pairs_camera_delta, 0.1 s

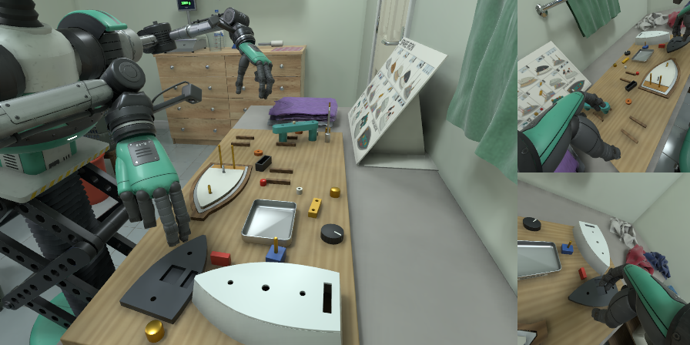R -132 79 454, 5 88 47, 48 39 -79, 44, tips 15 18 125, 24 77 126, 6 77 126, -10 40 66, -22 39 59. L -23 -234 863, -13 95 29, -75 -29 60, 82, tips 15 2 125, 23 -95 126, 6 -95 125, -10 -40 66, -21 -39 59. Base. Camera 364, -4 -88 -48

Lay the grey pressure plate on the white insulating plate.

R: position x=+1 y=+1 z=-5 rotation rx=+0.6 ry=+12.7 rz=+7.0 grip=+32 thumb thumb_x=+0 thumb_y=-19 thumb_z=+0 index index_x=+0 index_y=+18 index_z=+0 middle middle_x=+0 middle_y=+18 middle_z=+0 ring ring_x=+0 ring_y=+0 ring_z=+0 little little_x=+0 little_y=+0 little_z=+0 | L: position x=+0 y=+0 z=+0 grip=-1 thumb thumb_x=+0 thumb_y=+1 thumb_z=-1 index index_x=+0 index_y=+0 index_z=+0 middle middle_x=+0 middle_y=+0 middle_z=+0 ring ring_x=+0 ring_y=+0 ring_z=+0 little little_x=+0 little_y=+0 little_z=+0 | base forward=+0 left=+0 turn_left=+0.0
